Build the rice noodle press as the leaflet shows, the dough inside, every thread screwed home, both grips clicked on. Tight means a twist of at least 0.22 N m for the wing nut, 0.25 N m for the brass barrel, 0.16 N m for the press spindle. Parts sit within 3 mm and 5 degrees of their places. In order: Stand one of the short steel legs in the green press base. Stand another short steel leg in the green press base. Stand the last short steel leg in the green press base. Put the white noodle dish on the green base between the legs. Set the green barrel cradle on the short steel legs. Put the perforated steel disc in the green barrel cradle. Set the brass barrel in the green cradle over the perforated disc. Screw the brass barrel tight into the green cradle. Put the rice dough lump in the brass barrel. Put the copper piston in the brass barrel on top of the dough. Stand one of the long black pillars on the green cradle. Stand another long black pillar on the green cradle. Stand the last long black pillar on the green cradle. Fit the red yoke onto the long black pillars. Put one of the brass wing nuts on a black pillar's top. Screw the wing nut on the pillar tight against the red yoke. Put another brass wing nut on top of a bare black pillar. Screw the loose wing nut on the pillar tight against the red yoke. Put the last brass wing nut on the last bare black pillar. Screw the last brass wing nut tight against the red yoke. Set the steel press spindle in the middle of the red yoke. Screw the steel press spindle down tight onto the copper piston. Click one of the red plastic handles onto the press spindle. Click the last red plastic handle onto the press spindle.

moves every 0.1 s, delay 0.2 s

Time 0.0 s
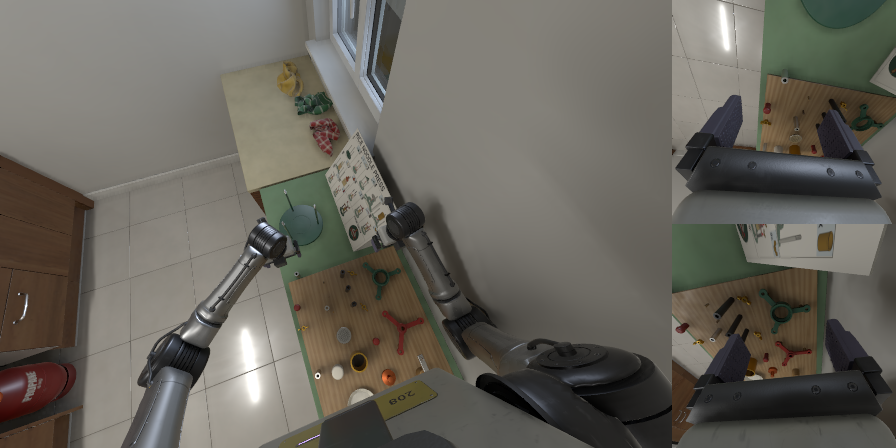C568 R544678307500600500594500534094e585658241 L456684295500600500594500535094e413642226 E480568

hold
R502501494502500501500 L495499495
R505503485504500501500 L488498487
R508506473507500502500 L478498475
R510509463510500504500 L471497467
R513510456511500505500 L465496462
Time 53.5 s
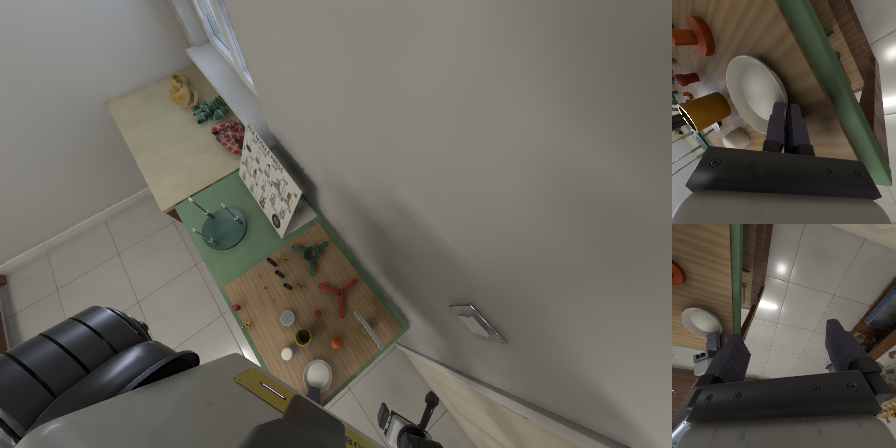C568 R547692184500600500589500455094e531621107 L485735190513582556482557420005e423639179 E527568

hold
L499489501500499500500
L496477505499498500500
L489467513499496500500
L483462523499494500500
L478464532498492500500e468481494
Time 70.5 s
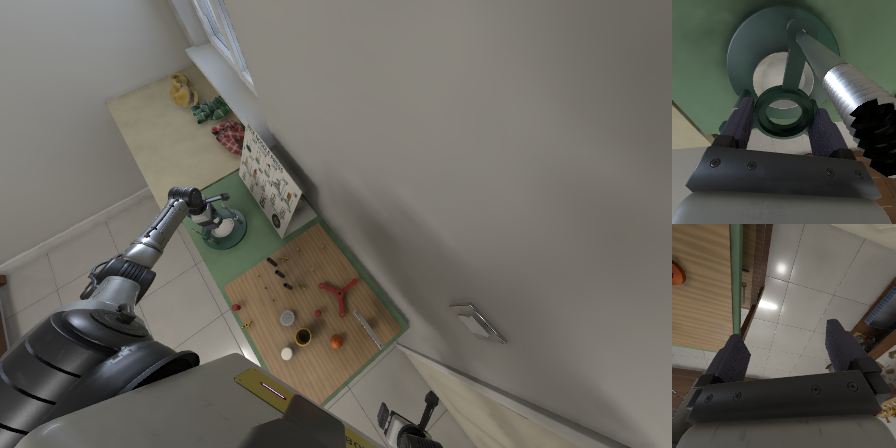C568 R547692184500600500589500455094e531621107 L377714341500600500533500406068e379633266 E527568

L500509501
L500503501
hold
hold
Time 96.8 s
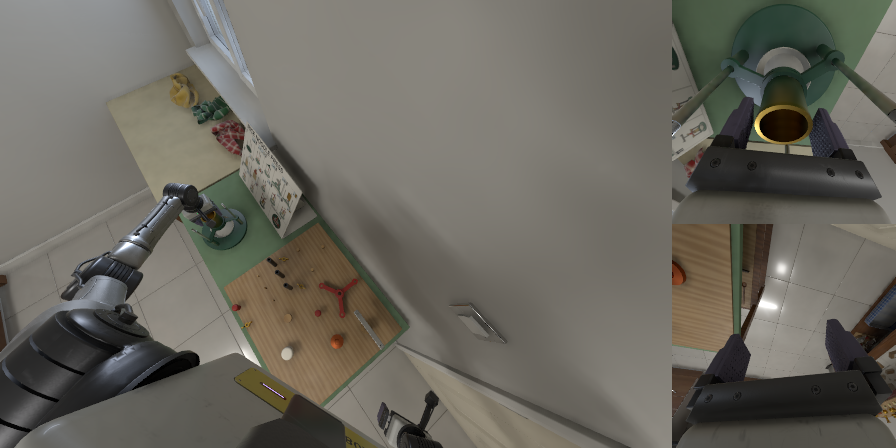C568 R547692184500600500589500455094e531621107 L376707341500600501419500442069e374629266 E527568

L501499500500445500500e514516494
L500500500500445501500
L500501499500445501500
L500500500500444500500
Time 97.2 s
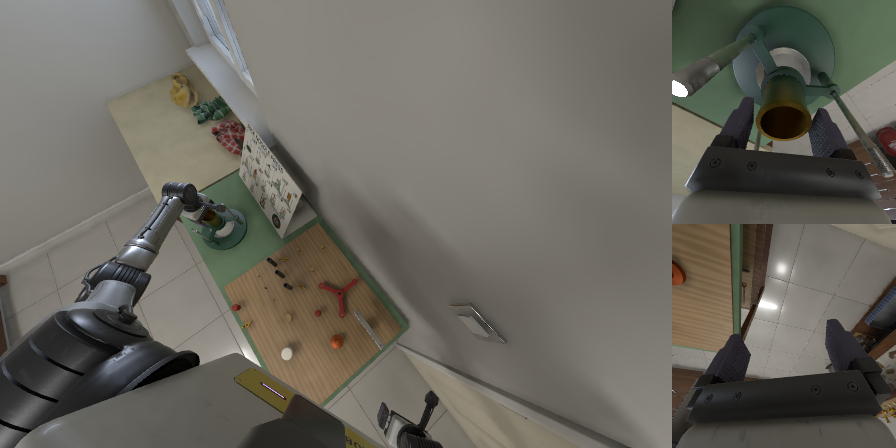C568 R547692184500600500589500455094e531621107 L377706341500600500479500402069e379634263 E527568

L500500500500444500500e521516498
L500500500500445501500
L501501500500445501500
L500500500500444500500
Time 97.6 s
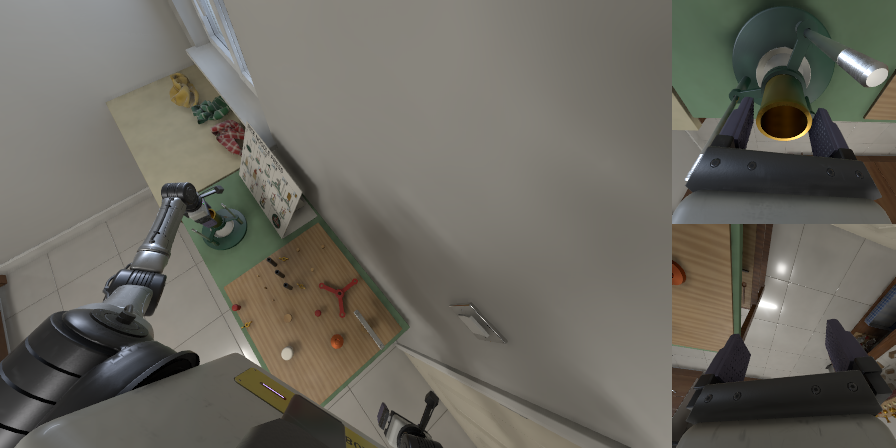C568 R547692184500600500589500455094e531621107 L376705341501600500558500419069e386640262 E527568

L500500500500444500500
L501500500500445501500
L501500501500445501500
L500501501500444500500
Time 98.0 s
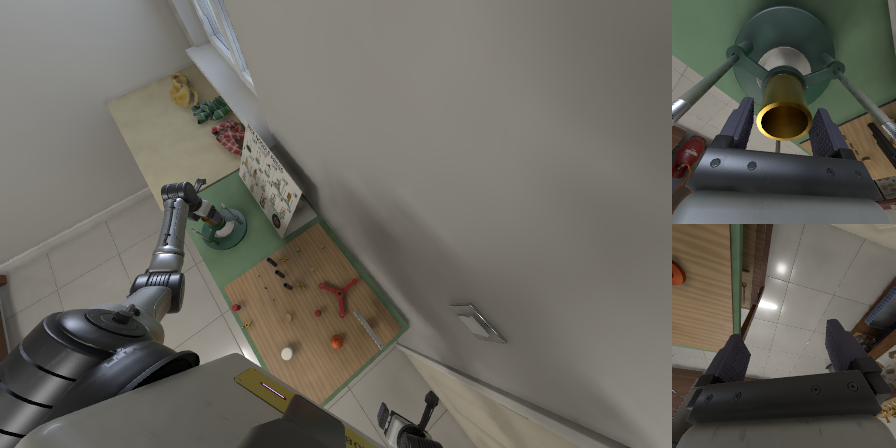C568 R547692184500600500589500455094e531621107 L376706341501600500599499488069e395646262 E527568

L500501500500444500500
L501500500500445500500
L501500500500445501500
L500500500499445501500
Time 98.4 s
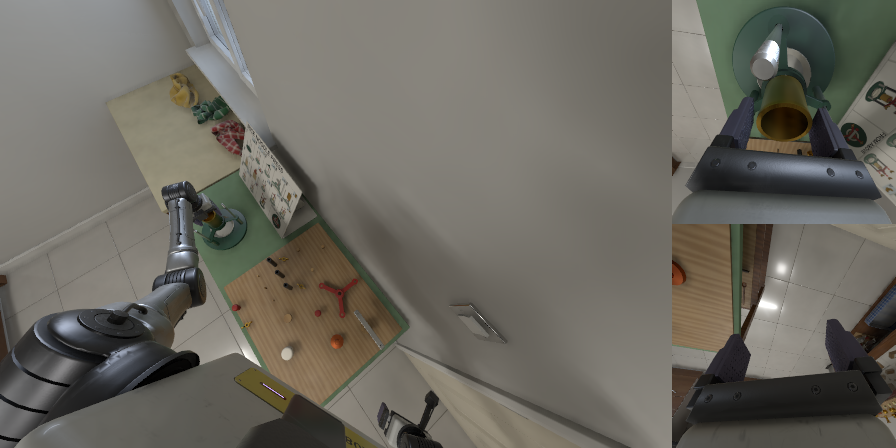C568 R547692184500600500589500455094e531621107 L377706341501600501576499565069e406650265 E527568

L500500500499445500500
L500500501500445500500
L500500500500445501500
L500500500500445501500
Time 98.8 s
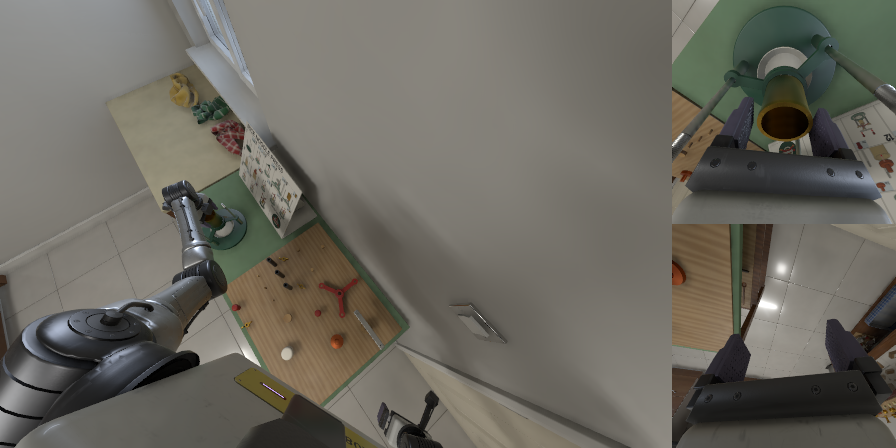C568 R547692184500600500589500455094e531621107 L377706341500600500503500600069e416651270 E527568

L500500500500448501478
L501500501500467500500
hold
hold
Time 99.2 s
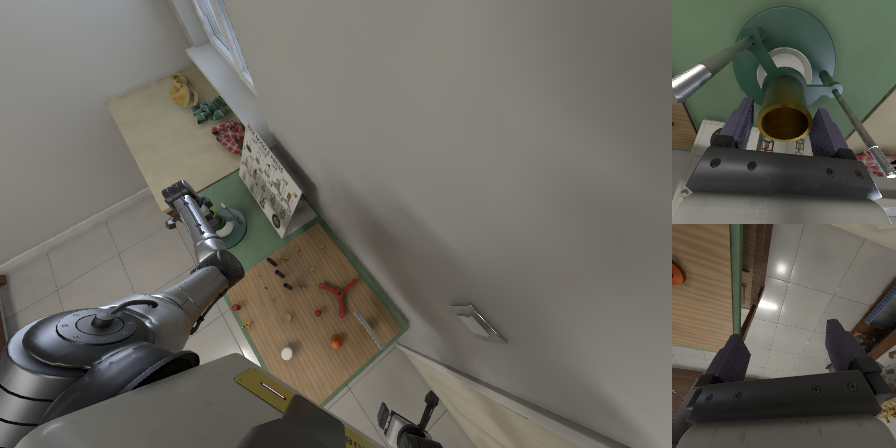C568 R547692184500600500589500455094e531621107 L377706341500600501430500571069e426651276 E527568

hold
L500500499
L500500499500504500500
L500500500500523500500
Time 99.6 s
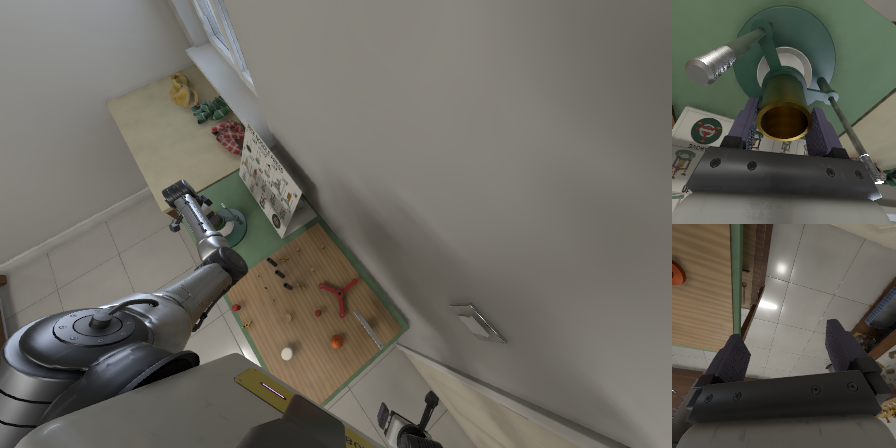C568 R547692184500600500589500455094e531621107 L377706341500600501423500564058e427650277 E527568

L500500500500544500500
L499500500500554500500
L499500500500555500500
L499500500500555500500
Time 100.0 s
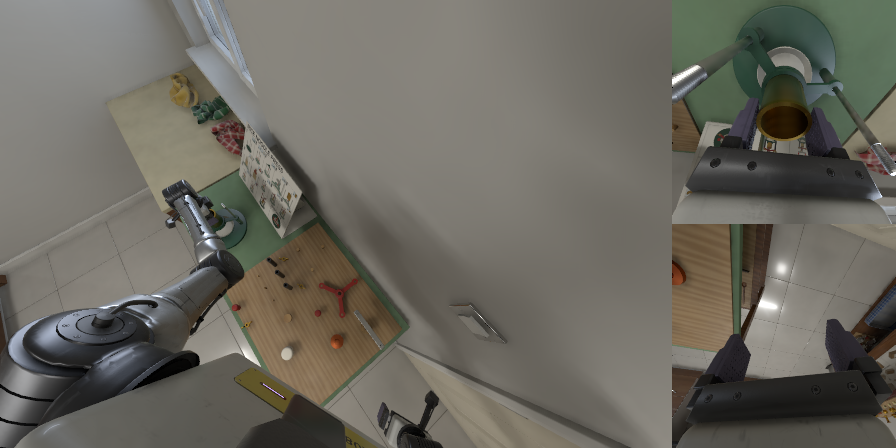C568 R547692184500600500589500455094e531621107 L377706341500600501448500586058e424651274 E527568

L499500500500556500500
L499500500500556500500
L499500500500556500500
L499500501500556500500
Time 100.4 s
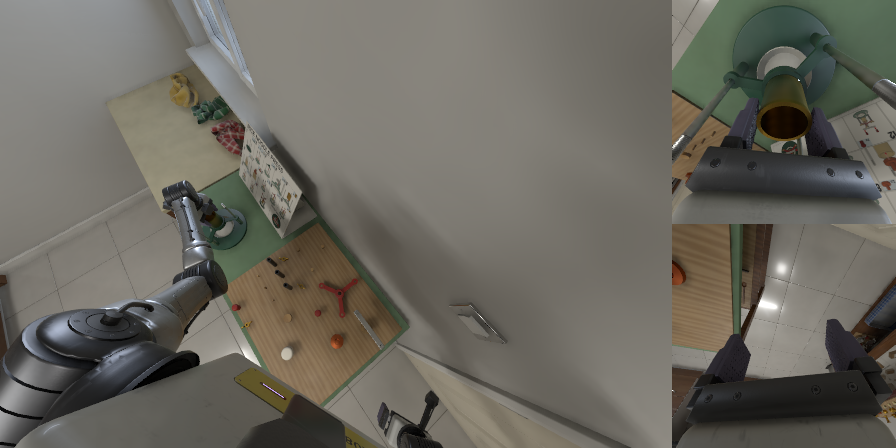C568 R547692184500600500589500455094e531621107 L377706341500600500528500596058e414651268 E527568

L499500501500556500500
L499500501500555500500
L499500501500555500500
L499500501500556500500
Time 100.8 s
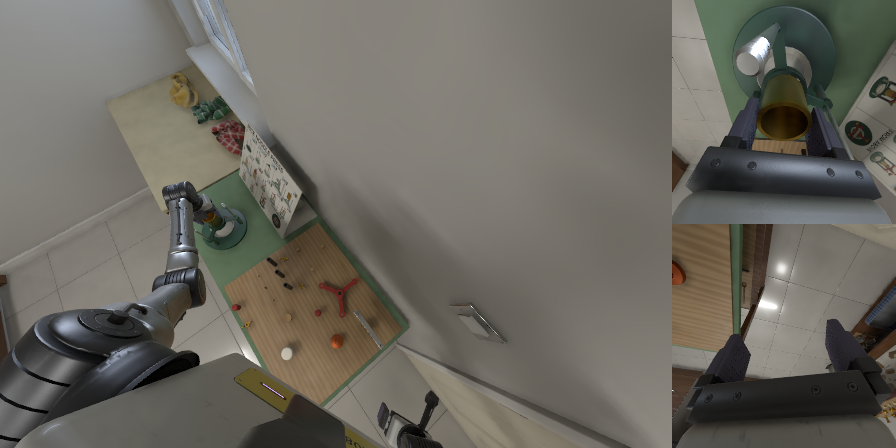C568 R547692184500600500589500455094e531621107 L377706341500600500590500544058e403649264 E527568

L500500501500556500500
L500500501500556499500
L500500501500556499500e481488501
L500500500500555500500
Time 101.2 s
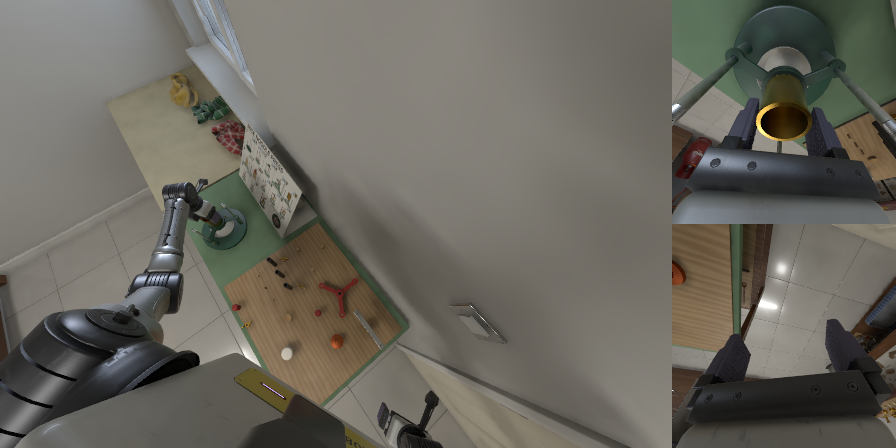C568 R547692184500600500589500455094e531621107 L377706341500600500593500464058e392644262 E527568

L500500500499555500500
L500500500499556500500
L500500500499556499500
L500500500499555499500
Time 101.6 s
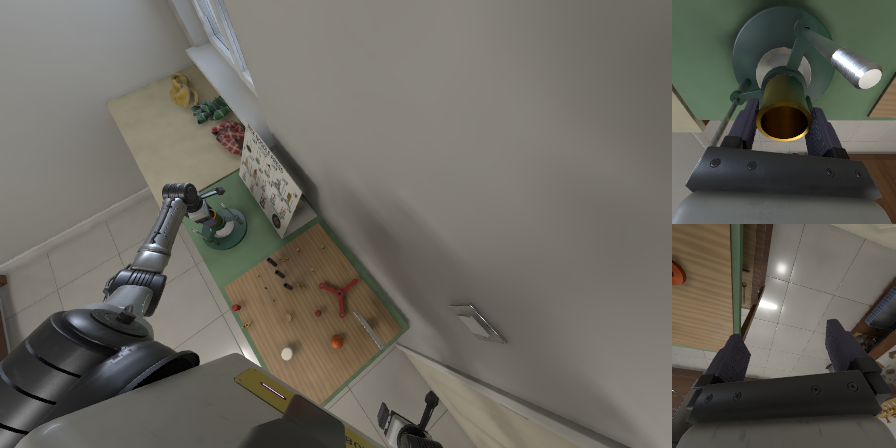C568 R547692184500600500589500455094e531621107 L377706341500600500536500407058e384639262 E527568

L500500500500555500500e487487504
L500500499500555500500
L500500499500552500511
L500500499500533500500
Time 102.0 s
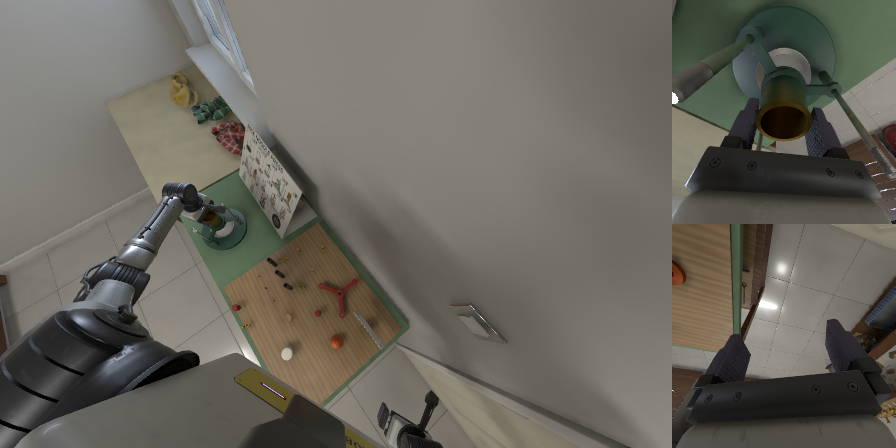C568 R547692184500600500589500455094e531621107 L377706341500600500456500410058e377632264 E527568

hold
hold
hold
L500500501500500500500
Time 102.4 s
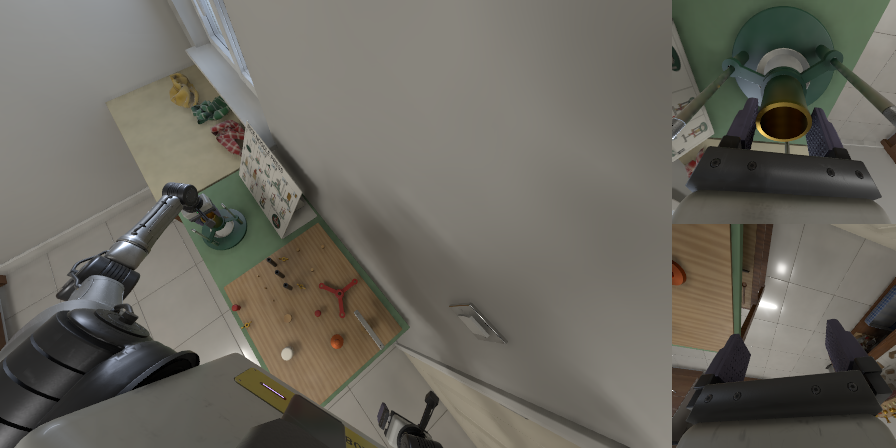C568 R547692184500600500589500455094e531621107 L377706341500600500418500442064e373628265 E527568

hold
L500500500
hold
hold
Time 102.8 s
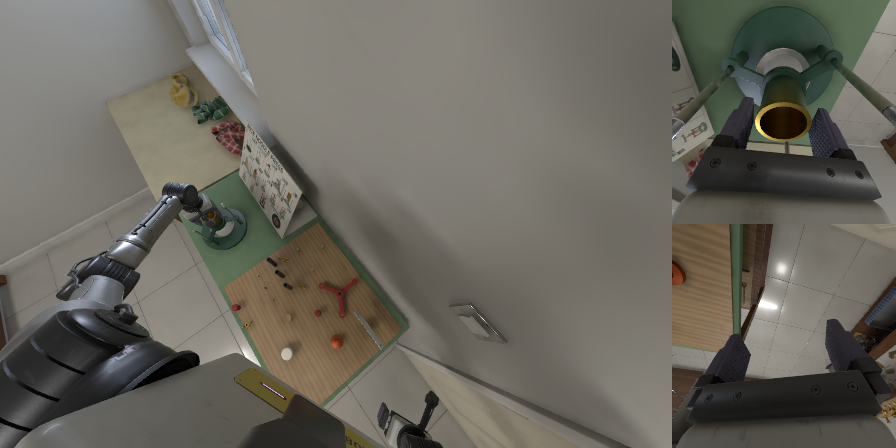C568 R547692184500600500589500455094e531621107 L377706341500600500418500442069e373628266 E527568

L500499500500477500500
L500499501500454500500e511513495
L500500500500445500500
L500501500500444500500
L500500500500444501500
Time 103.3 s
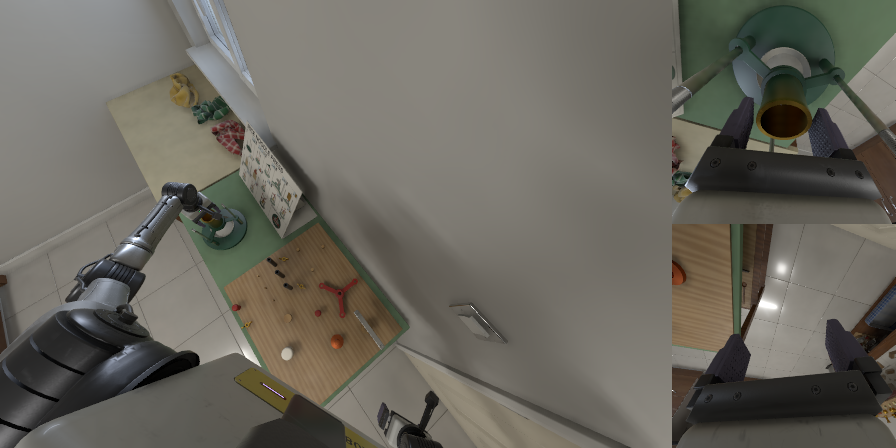C568 R547692184500600500589500455094e531621107 L377706341500600500450500413069e375631264 E527568

L500500500500445501500
L501500500500445501500e520516497
L500500500500444500500
L501501500500444500500
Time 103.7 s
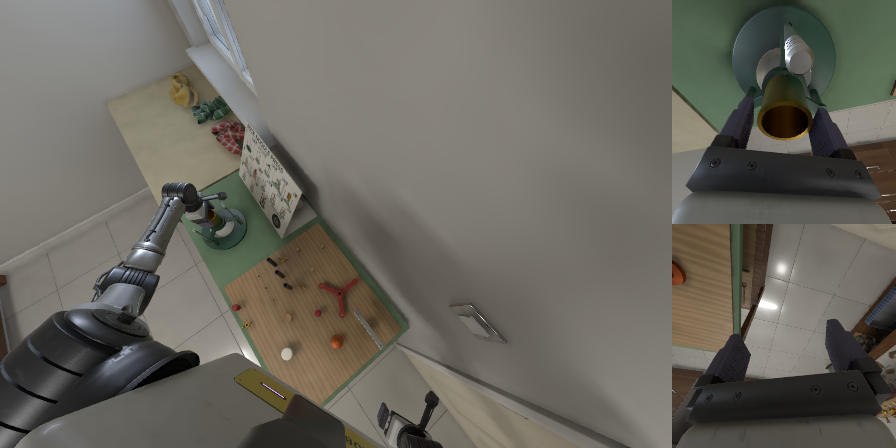C568 R547692184500600500589500455094e531621107 L376706341500600500530500405069e381637263 E527568

L500501500500445501500
L500500501500445501500
L500500501500445500500
L500500500500444500500
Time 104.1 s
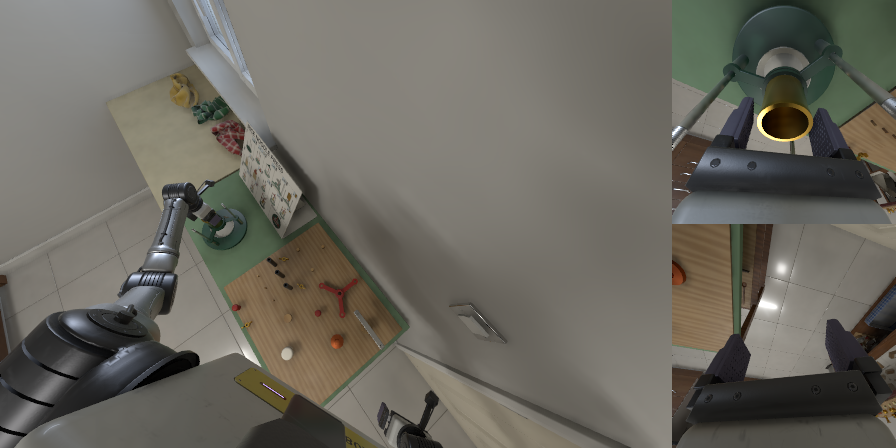C568 R547692184500600500589500455094e531621107 L377706341500600500591500458069e390643262 E527568

L501500500500444501500e527512505
L501500500500445501500
L501500500500445500500
L500500500500445500500
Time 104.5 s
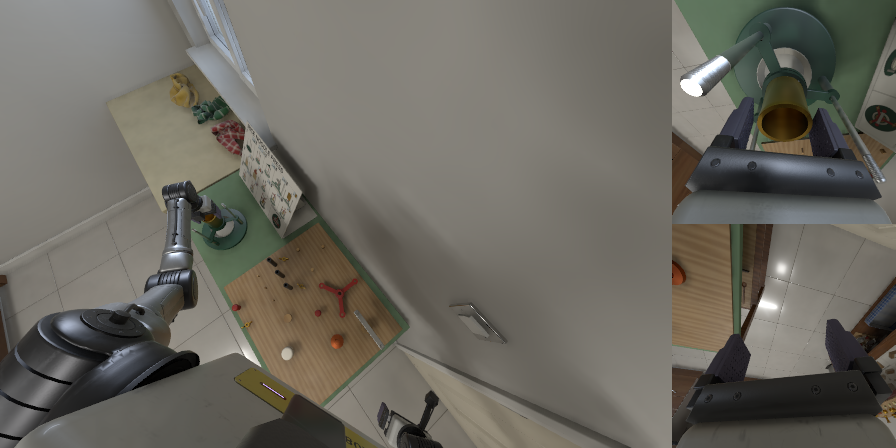C568 R547692184500600500589500455094e531621107 L377706341500600500592500539069e400648264 E527568

L500500501500445501500
L500500500499445501500
L500500500500444500500
L500500500500444500500
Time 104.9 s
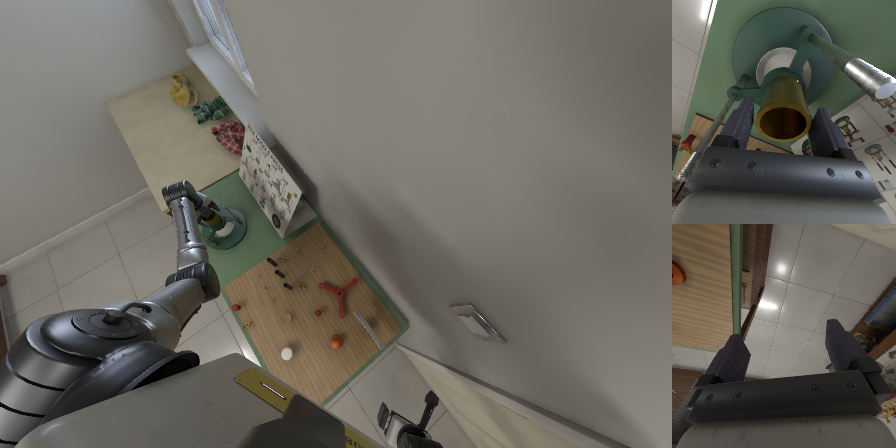C568 R547692184500600500589500455094e531621107 L377706341500600500534500594069e411651267 E527568

L501500501500445501500
L501500501500445501500
L500500500500448501478
L500500500499468500500
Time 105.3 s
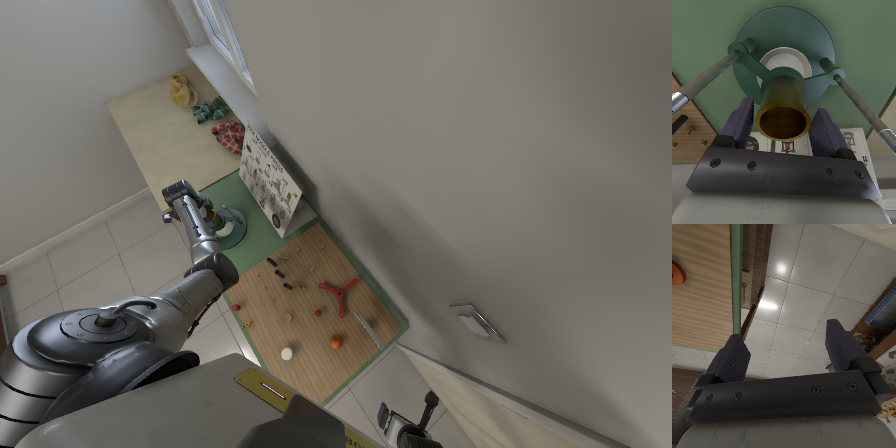C568 R547692184500600500589500455094e531621107 L377706341500600500453500588069e422651273 E527568

L500500500500489500500
hold
L500500500500500500500
hold
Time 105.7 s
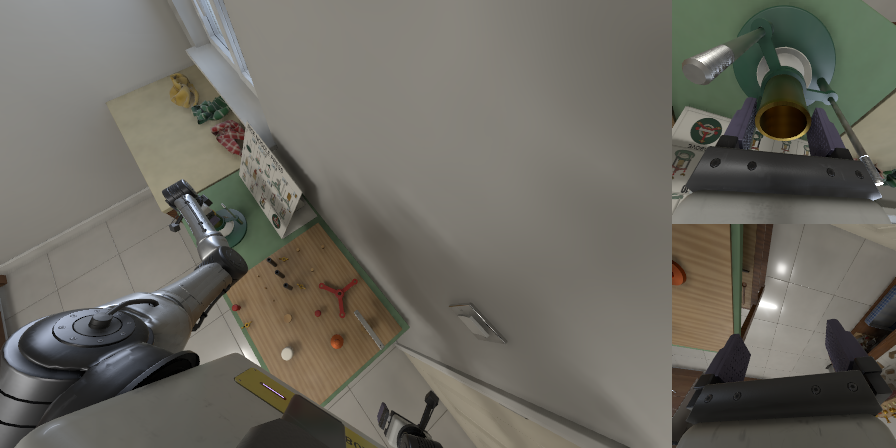C568 R547692184500600500589500455094e531621107 L377706341500600500423500564059e427650278 E527568

L500500500500504500500
L500500500500523500500
L500500500500544500500
L499500500500554500500
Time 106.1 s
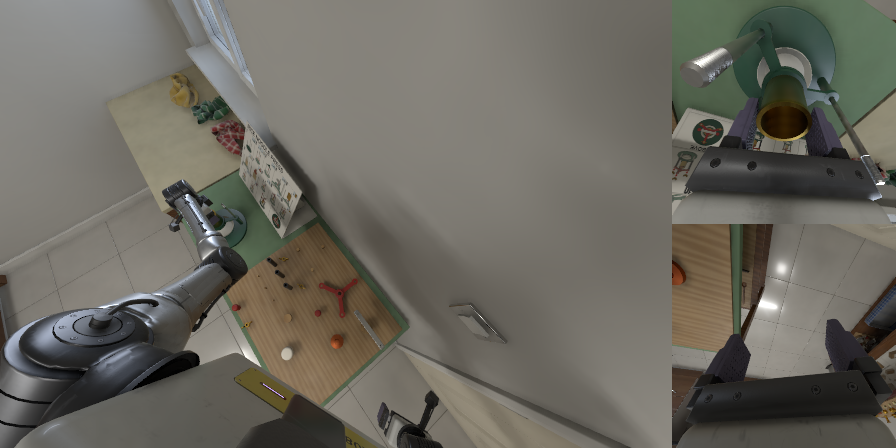C568 R547692184500600500589500455094e531621107 L377706341500600500427500568058e427650277 E527568

L499500500500555500500
L499500500500555500500
L499500500500556499500
L499500500500556499500
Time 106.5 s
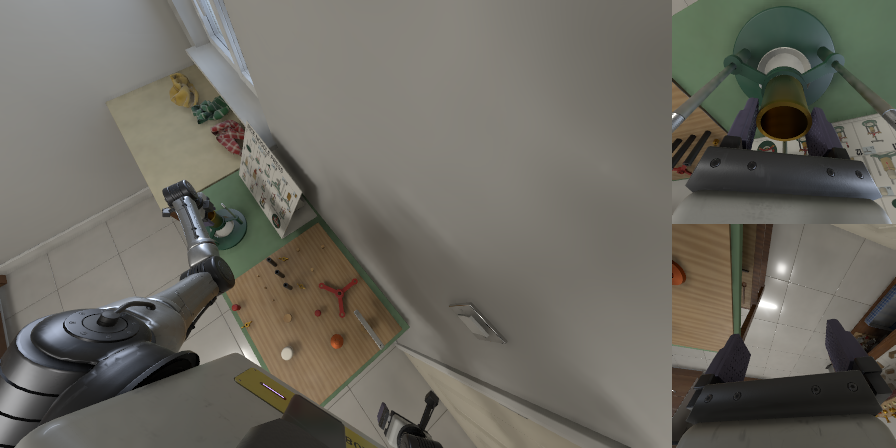C568 R547692184500600500589500455094e531621107 L377706341500600500496500600058e419652272 E527568

L499500501500556500500
L499500501500556500500
L499500501500555500500
L499500501500555500500
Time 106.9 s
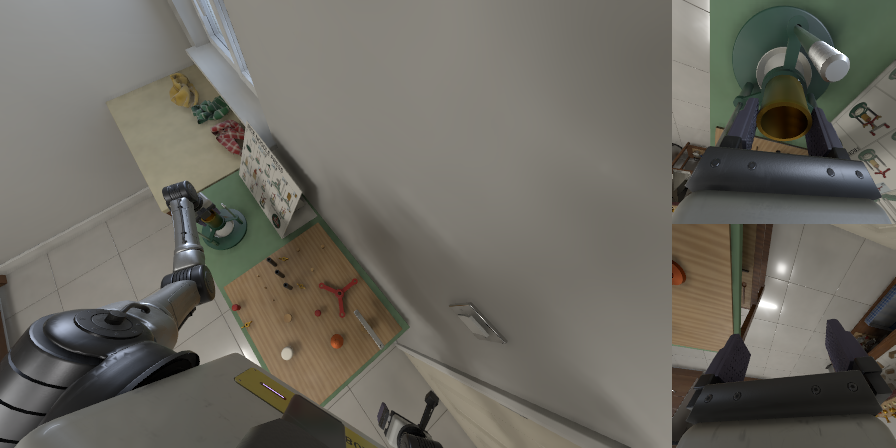C568 R547692183500600500589500455094e531621107 L377706341500600500572500570058e409651266 E527568

L499500501500556500500
L499500501500556500500
L499500501500556500500
L500500501500556500500
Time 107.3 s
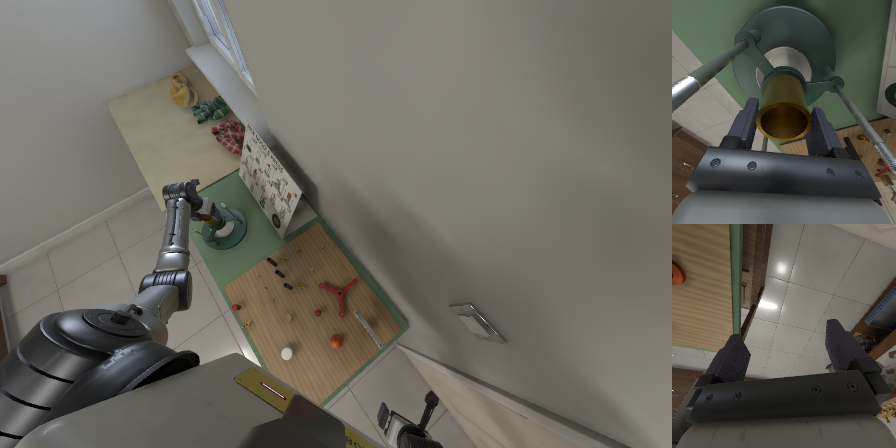C568 R547692184500600500589500455094e531621107 L377706341500600500600500495058e398647263 E527568

L500500501500555500500
L500500501500555500500
L500500500500556499500
L500500500500556499500
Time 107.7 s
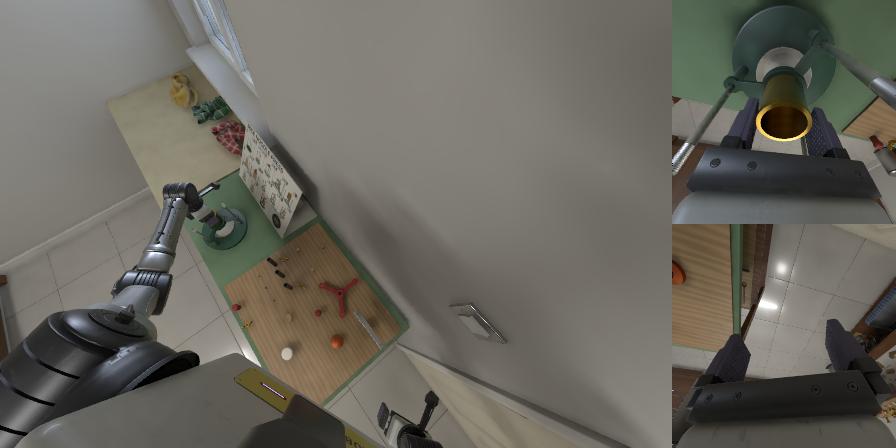C568 R547692184500600500589500455094e531621107 L377706341500600500564500423058e388641262 E527568

L500500500500555500500e485487503
L500500500500555500500
L500500500500556500500
L500500500499556500500
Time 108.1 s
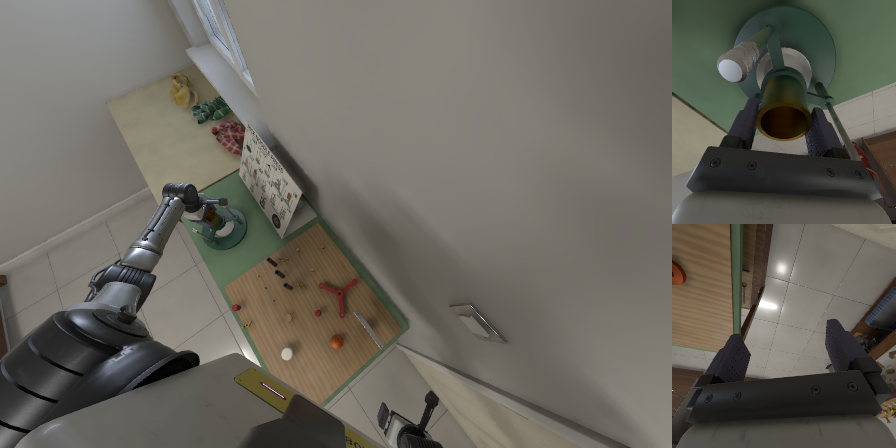C568 R547692184500600500589500455094e531621107 L377706341500600500486500401058e380635263 E527568

L500500500499552500511
L500500499500532500500
L499500499500512500500
hold
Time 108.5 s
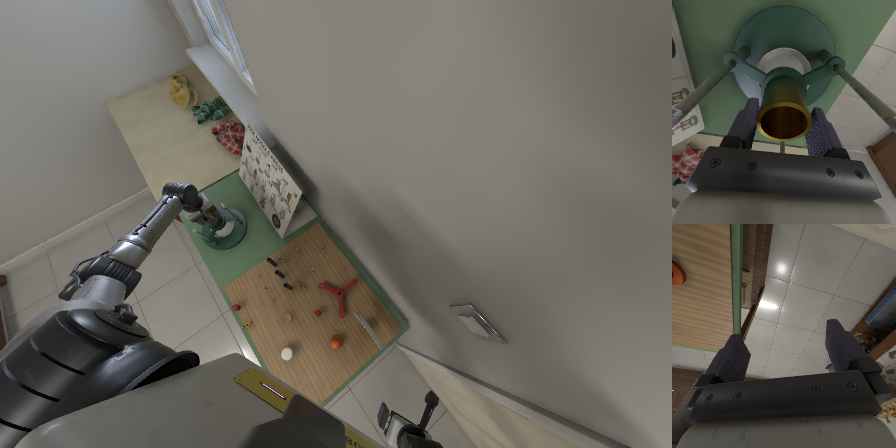C568 R547692184500600500589500455094e531621107 L377706341500600500421500439058e374629266 E527568

hold
hold
hold
hold
L501500500500477500500e507509497
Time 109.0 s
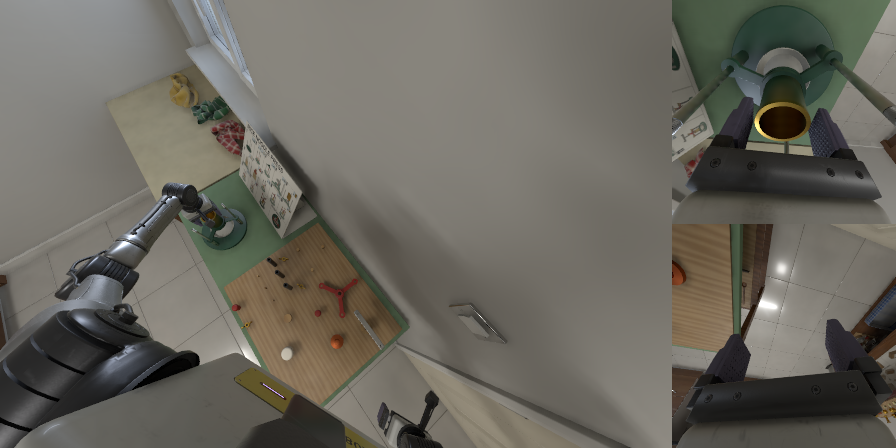C568 R547692184500600500589500455094e531621107 L376706341500600500418500442069e373628266 E527568

L501500501500454500500
L502500500499445500500
L501500500500444501500
L500500500500444501500e516516495
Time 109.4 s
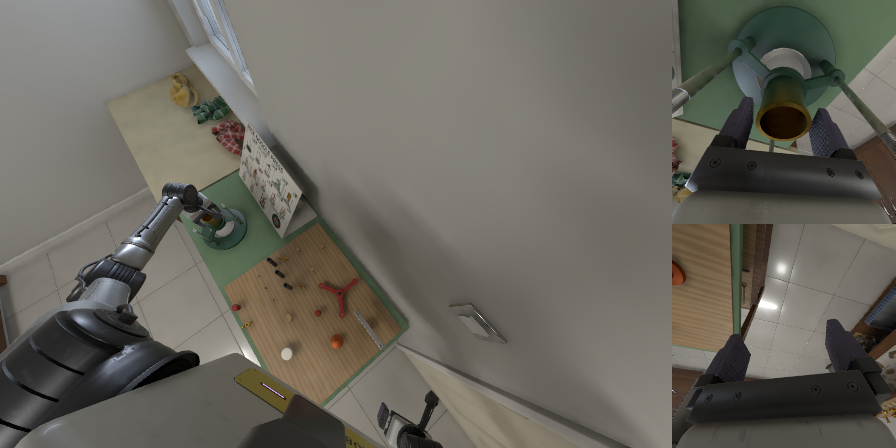C568 R547692183500600500589500455094e531621107 L377706341500600500450500413069e376631265 E527568

L500501499500444500500
L501500500500445500500
L500500501500445501500
L500500501500445501500
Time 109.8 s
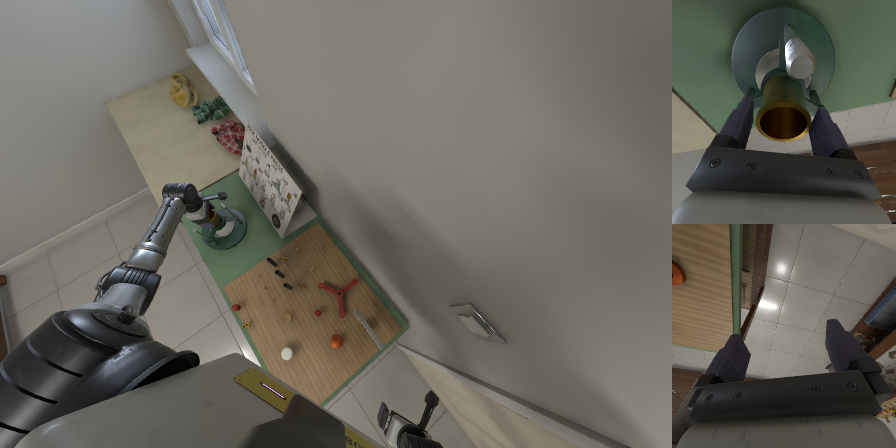C568 R547692184500600500589500455094e531621107 L377706341501600500531500405069e382637263 E527568

L500500500500445500500e522515499
L500500500500444500500
L501501500500444500500
L501500500500445501500
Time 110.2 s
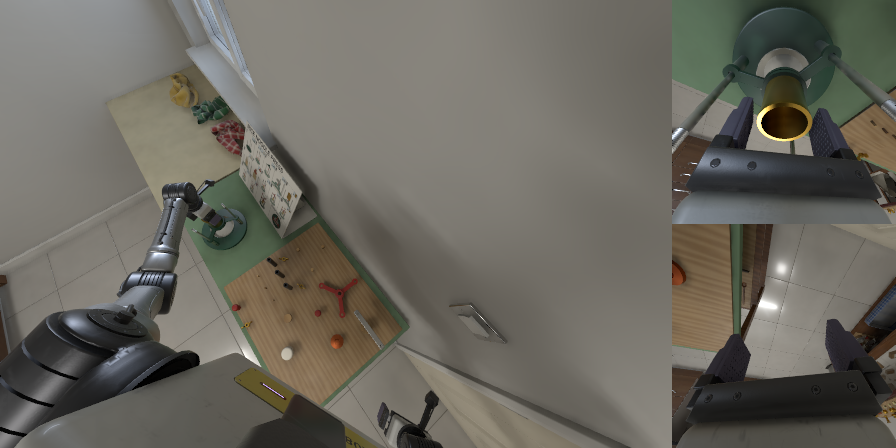C568 R547692184500600500589500455094e531621107 L377706341501600500591499458069e390643262 E527568

L500500500500445501500
L500500500500444500500
L500500500500444500500
L501500500499445501500
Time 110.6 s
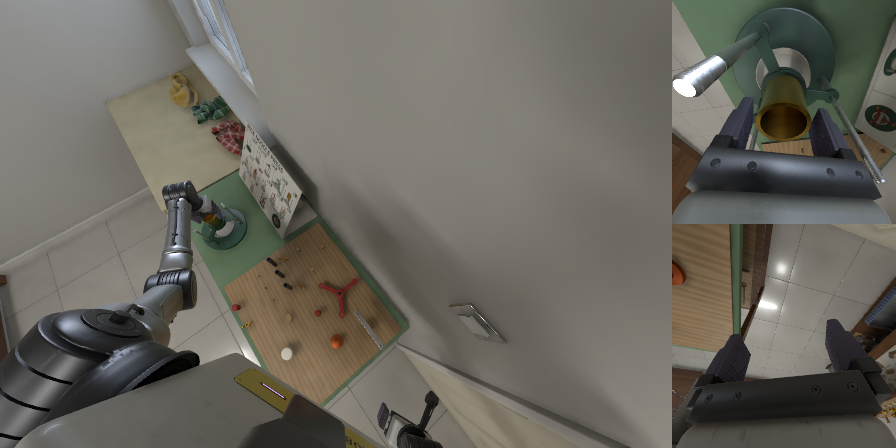C568 R547692184500600500589500455094e531621107 L377706341500600501592499539069e400648263 E527568

L500500500499445501500
L500500501500445500500
L500500500500445500500
L501500500500445501500
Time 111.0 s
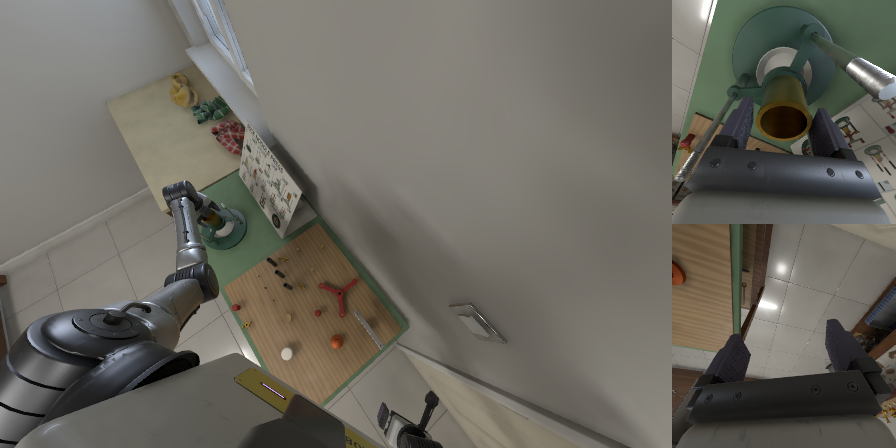C568 R547692184500600500589500455094e531621107 L377706341500600500533500594069e411651267 E527568

L501500500500444501500
L500500501500445501500
L500500500499449501477
L500500500499468500500
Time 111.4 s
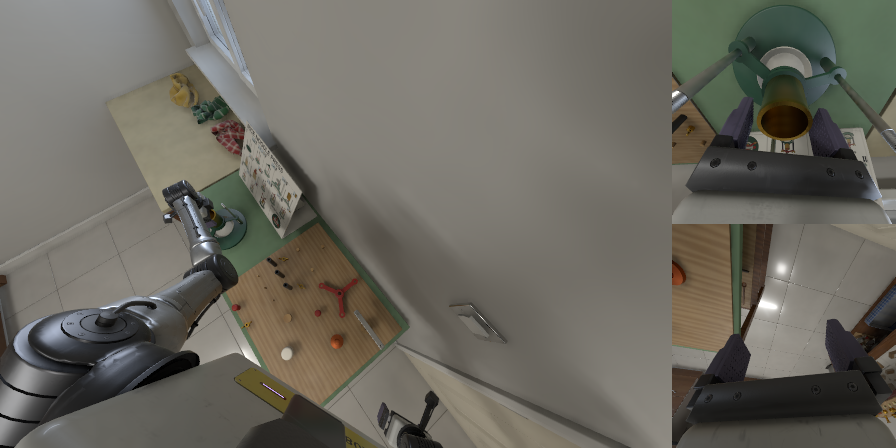C568 R547692184500600500589500455094e531621107 L377706341500600501452500588069e421651273 E527568

L500500500500488500500
hold
hold
hold
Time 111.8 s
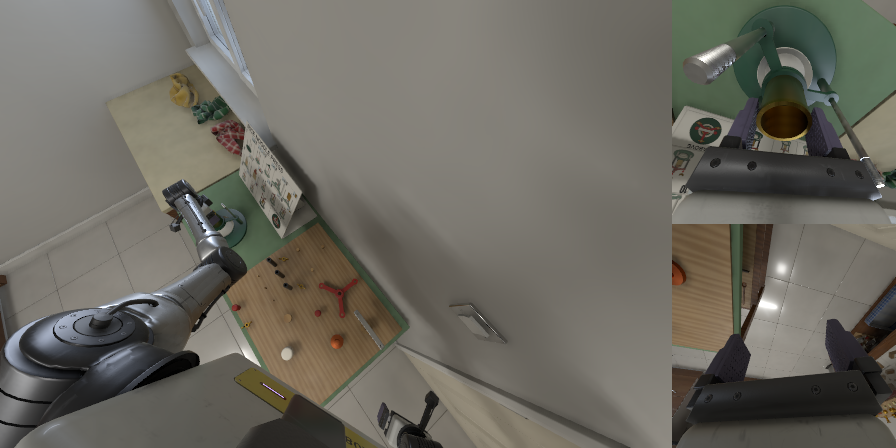C568 R547692184500600500589500455094e531621107 L377706341500600500422500563058e427650277 E527568

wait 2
L500500500500523500500
L500500500500546500500
L499500500500555500500
L499500500501556500500
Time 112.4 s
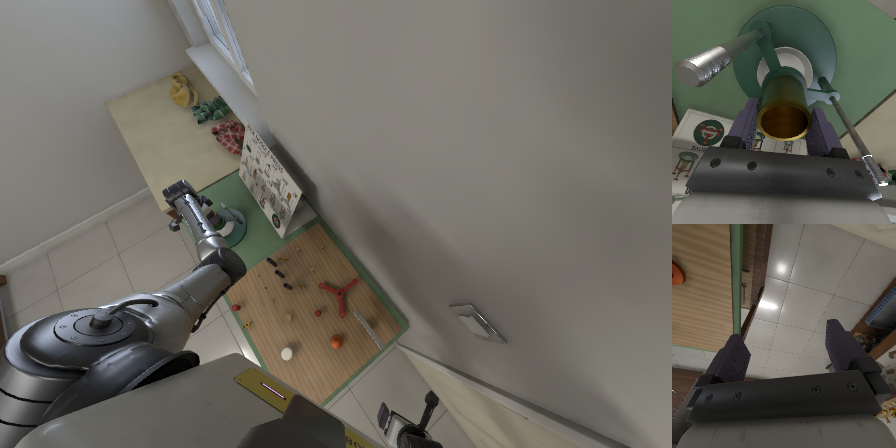C568 R547692184500600500589500455094e531621107 L377706341500600500431500572058e426651276 E527568

L499500500501556500500
L499500501500556500500
L499500501500556500500
L499500501500556499500
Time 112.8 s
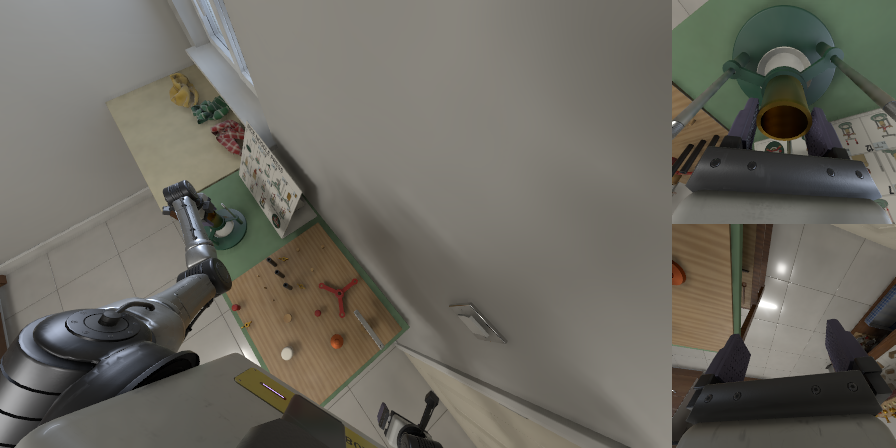C568 R547692184500600500589500455094e531621107 L377706341500600500506500600058e416652270 E527568

L499500501500556499500
L499500501500557499500
L500500501500556500500
L500500501500556500500
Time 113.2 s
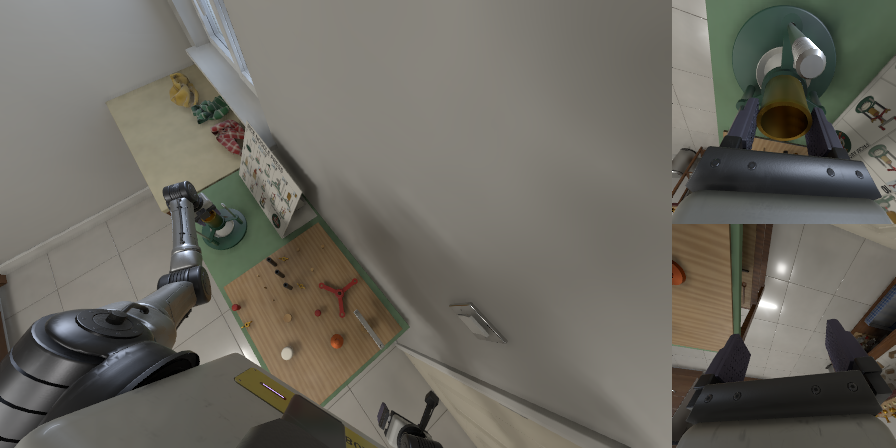C568 R547692183500600500589500455094e531621107 L377706341500600500578500563058e405650265 E527568

L500500501500556500500
L500500501500556499500
L500500501500556499500
L500500501500555499500
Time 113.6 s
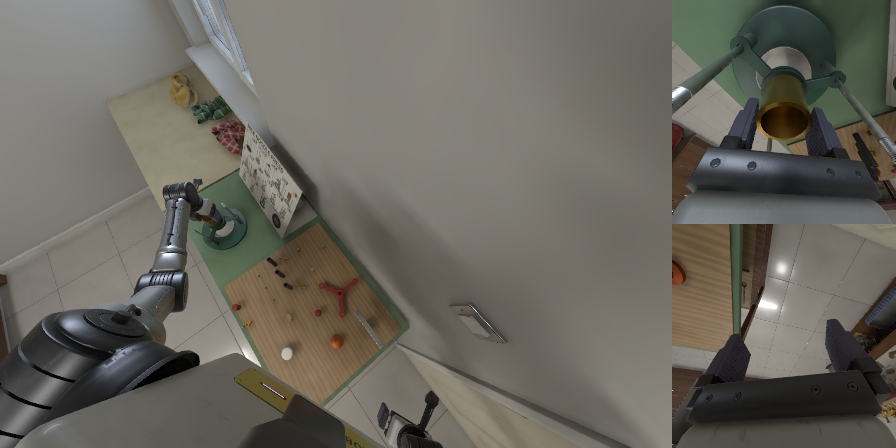C568 R547692183500600500589500455094e531621107 L377706341500600500599500485058e395646263 E527568

L500500501500555499500
L500500501500555500500
L500500500500556500500e485487502
L500500500500556499500
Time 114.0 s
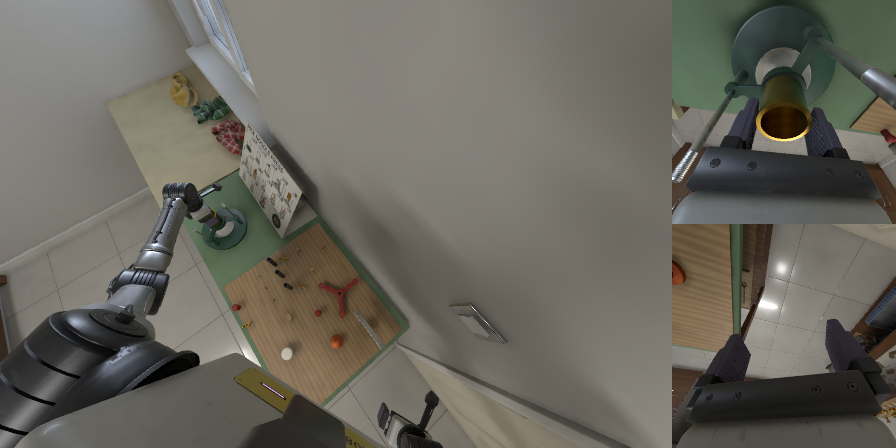C568 R547692184500600500589500455094e531621107 L377706341500600500555499417058e385639263 E527568

L500500500500555499500
L500500500500555500500
L500500500500556500500
L500500501500554500500
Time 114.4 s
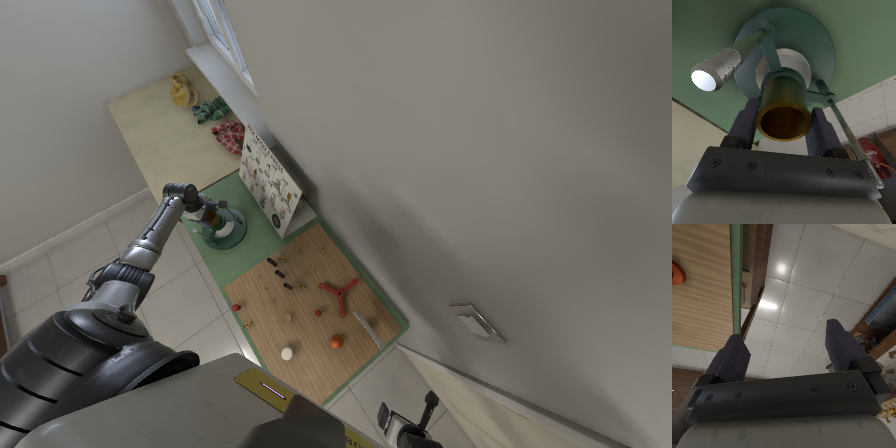C568 R547692184500600500589500455094e531621107 L377707341500600500476500403057e378634264 E527568

L501500500500479500500
hold
hold
hold
